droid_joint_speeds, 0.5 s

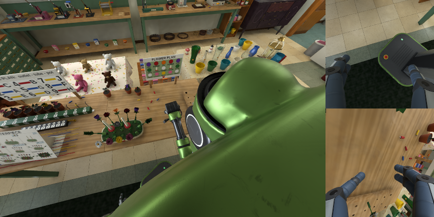R joints 26 -17 122 -12 -110 -22, 378 -386 1012, 49 -18 -85, 86 -3 50, 65, tips 0 -42 145, 12 41 147, -12 40 146. L joints 67 -13 54 1 -87 -40, 159 230 707, 30 -34 -89, -78 -62 -3, 126, tips 0 75 145, 12 -74 147, -12 -74 147. Torso joints 816. Base. Head -42 57. Camera 98 -61 1811, 40 -35 -85, -67 -75 0

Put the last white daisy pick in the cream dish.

[0.55, 0.43, -0.33, -0.40, 0.02, -1.11, 0.48, 0.000, 0.000, 0.000, 0.000, 0.000, 0.000, 0.000, 0.000, 0.000, 0.00, 0.00, 0.00, 0.00, 0.00, 0.00, 0.00, 0.000, 0.000, 0.000, 0.000, 0.000, 0.000, 0.000, 0.000, 0.000, 0.000, 0.000, 0.000, 0.000, 0.00, 0.00]
